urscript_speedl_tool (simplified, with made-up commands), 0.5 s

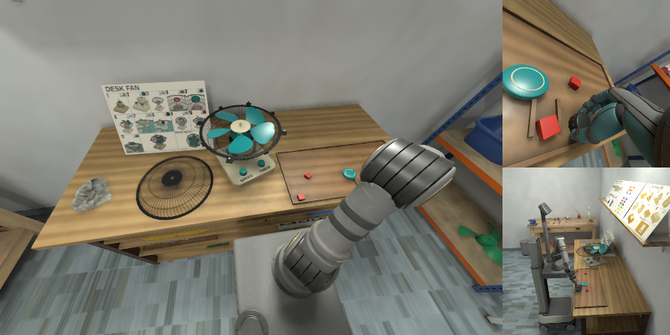R 512 581 366, 0 100 0, 59 0 80, 27, tips 13 18 105, 20 57 106, 5 58 106. Base. Head -9 53. Camera 607, 0 79 61, 100 0 0

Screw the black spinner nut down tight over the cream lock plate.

speedl(in_tool([0.000, 0.000, 0.000, 0.00, 0.00, 0.00]), a=5)
rq_move(221)
set_thumb([0.002, 0.018, -0.007])
set_index([-0.001, -0.005, -0.003])
set_middle([0.000, -0.008, -0.005])
set_base([0.000, 0.000, 0.000])
set_head([0.00, 0.00])
